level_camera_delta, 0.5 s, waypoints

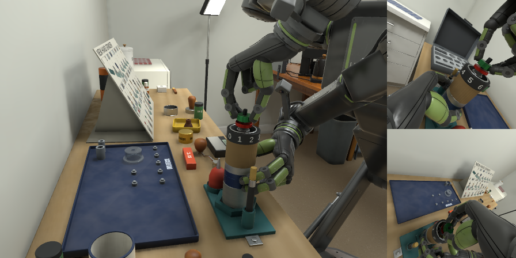R 94 153 499, -1 100 0, -76 -1 65, 19, tips 16 29 124, 24 62 125, 7 63 125, -10 43 56, -22 41 51. L 97 275 501, -89 37 -26, -29 -1 96, 47, tips 15 -16 124, 24 -78 126, 6 -79 125, -10 -43 56, -22 -42 50. Base. Camera 350, 1 35 94, 100 -3 0

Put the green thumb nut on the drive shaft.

R500498500500413500512t500494500i500506500m500507500r500500500l501499501 L500500500500500500485t502469492i498517497m500517495r500501500l500500500 B500500500
